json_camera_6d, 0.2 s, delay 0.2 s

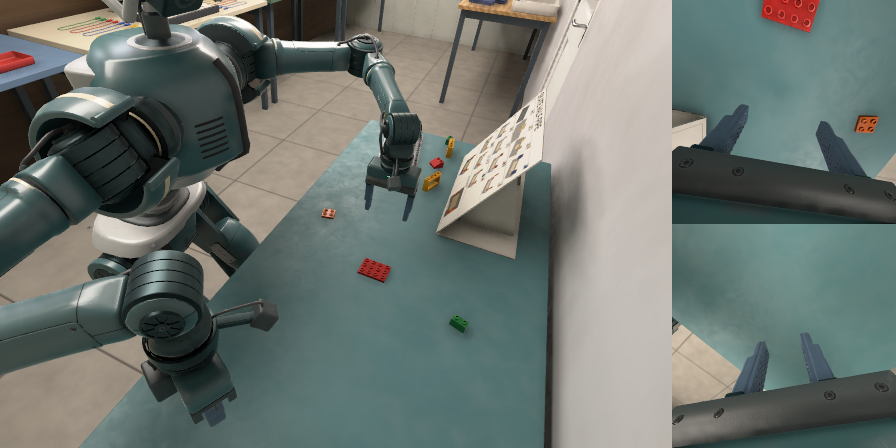R -161 218 468, -5 75 66, 61 54 -57, 39. L 120 -34 885, -6 74 66, -92 -30 25, 82. Base. Camera 632, 5 -75 -66
{"right": {"position": [-0.161, 0.218, 0.468], "rotation": [0.789, -0.374, 0.488, 0.613, 0.544, -0.574], "gripper": 0.039}, "left": {"position": [0.120, -0.034, 0.885], "rotation": [-0.386, 0.598, -0.702, -0.921, -0.295, 0.254], "gripper": 0.082}, "base": [0.000, 0.000, 0.000]}

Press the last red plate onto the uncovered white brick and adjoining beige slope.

{"right": {"position": [-0.161, 0.218, 0.468], "rotation": [0.789, -0.374, 0.487, 0.613, 0.544, -0.573], "gripper": 0.039}, "left": {"position": [0.096, 0.044, 0.831], "rotation": [-0.409, 0.584, -0.701, -0.911, -0.305, 0.277], "gripper": 0.082}, "base": [0.000, 0.000, 0.000]}
